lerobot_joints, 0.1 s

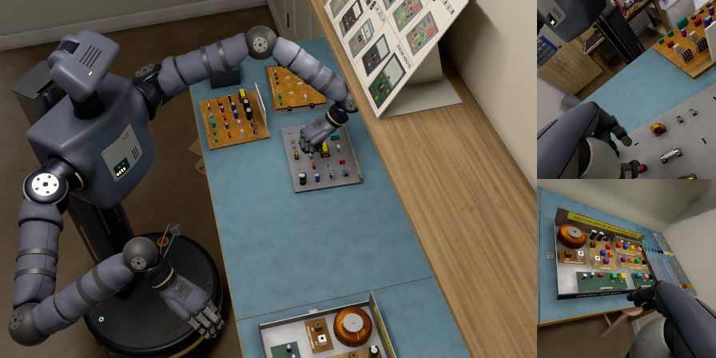R joints 68 57 -47 113 -119 92 -136, 544 -276 225, 0 0 -100, 100 0 0, 96, tips 15 -12 123, 21 106 124, 4 106 125, -13 107 122, -28 104 102. L joints -66 140 17 60 164 -92 -151, 482 416 78, -5 -4 -100, 72 69 -6, 10, tips 14 -30 125, 16 -64 125, 7 -44 75, -10 -40 66, -21 -39 59. Torso joints 635. Base. Camera 1069 -729 1486, -35 53 -77, 87 50 -6
{"right_j1.pos": 68.4, "right_j2.pos": 57.4, "right_j3.pos": -46.7, "right_j4.pos": 113.5, "right_j5.pos": -119.2, "right_j6.pos": 91.8, "right_j7.pos": -136.0, "right_grip.pos": 100, "right_thumb_x.pos": 15.0, "right_thumb_y.pos": -12.0, "right_thumb_z.pos": 123.1, "right_index_x.pos": 21.1, "right_index_y.pos": 105.6, "right_index_z.pos": 124.2, "right_middle_x.pos": 4.0, "right_middle_y.pos": 106.3, "right_middle_z.pos": 125.3, "right_ring_x.pos": -12.5, "right_ring_y.pos": 106.7, "right_ring_z.pos": 121.6, "right_little_x.pos": -28.1, "right_little_y.pos": 104.4, "right_little_z.pos": 102.2, "left_j1.pos": -66.3, "left_j2.pos": 139.7, "left_j3.pos": 17.4, "left_j4.pos": 60.3, "left_j5.pos": 163.8, "left_j6.pos": -92.1, "left_j7.pos": -150.7, "left_grip.pos": 10, "left_thumb_x.pos": 14.2, "left_thumb_y.pos": -29.6, "left_thumb_z.pos": 124.9, "left_index_x.pos": 15.6, "left_index_y.pos": -64.4, "left_index_z.pos": 125.2, "left_middle_x.pos": 6.6, "left_middle_y.pos": -43.9, "left_middle_z.pos": 74.6, "left_ring_x.pos": -9.9, "left_ring_y.pos": -40.0, "left_ring_z.pos": 66.0, "left_little_x.pos": -21.5, "left_little_y.pos": -39.3, "left_little_z.pos": 59.3, "t1.pos": 634.8, "forward.pos": 0.0, "left.pos": 0.0, "turn_left.pos": 0.0}

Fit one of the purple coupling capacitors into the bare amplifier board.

{"right_j1.pos": 68.4, "right_j2.pos": 57.4, "right_j3.pos": -46.7, "right_j4.pos": 113.6, "right_j5.pos": -119.2, "right_j6.pos": 91.9, "right_j7.pos": -135.9, "right_grip.pos": 100, "right_thumb_x.pos": 14.9, "right_thumb_y.pos": -12.0, "right_thumb_z.pos": 123.1, "right_index_x.pos": 21.1, "right_index_y.pos": 105.6, "right_index_z.pos": 124.3, "right_middle_x.pos": 3.9, "right_middle_y.pos": 106.3, "right_middle_z.pos": 125.3, "right_ring_x.pos": -12.6, "right_ring_y.pos": 106.7, "right_ring_z.pos": 121.6, "right_little_x.pos": -28.2, "right_little_y.pos": 104.3, "right_little_z.pos": 102.2, "left_j1.pos": -66.0, "left_j2.pos": 139.3, "left_j3.pos": 17.3, "left_j4.pos": 60.6, "left_j5.pos": 163.9, "left_j6.pos": -91.9, "left_j7.pos": -150.2, "left_grip.pos": 10, "left_thumb_x.pos": 14.8, "left_thumb_y.pos": -28.6, "left_thumb_z.pos": 124.9, "left_index_x.pos": 15.0, "left_index_y.pos": -65.3, "left_index_z.pos": 125.2, "left_middle_x.pos": 6.6, "left_middle_y.pos": -44.0, "left_middle_z.pos": 74.8, "left_ring_x.pos": -9.9, "left_ring_y.pos": -40.2, "left_ring_z.pos": 65.6, "left_little_x.pos": -21.3, "left_little_y.pos": -39.3, "left_little_z.pos": 59.3, "t1.pos": 634.8, "forward.pos": 0.0, "left.pos": 0.0, "turn_left.pos": 0.0}
